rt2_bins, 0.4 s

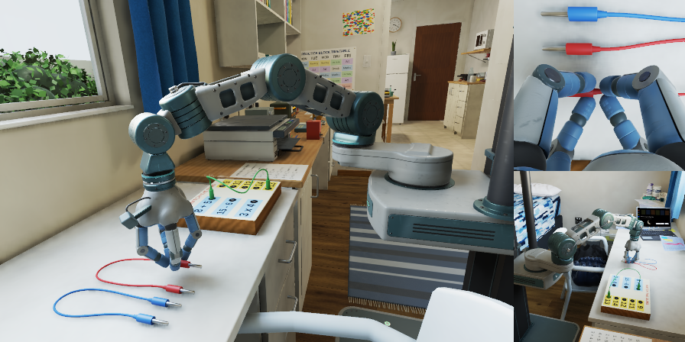R 555 366 797, 0 0 -100, 74 -68 0, 13, tips 0 -18 157, 14 0 154, 0 14 154, -20 0 157. Base. Camera 198 800 1140, 33 -90 -30, -94 -33 -5

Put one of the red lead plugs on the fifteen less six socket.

0 128 124 145 133 114 131 255 128 128 128 127 128 127 128 127 127 130 129 127 128 128 128
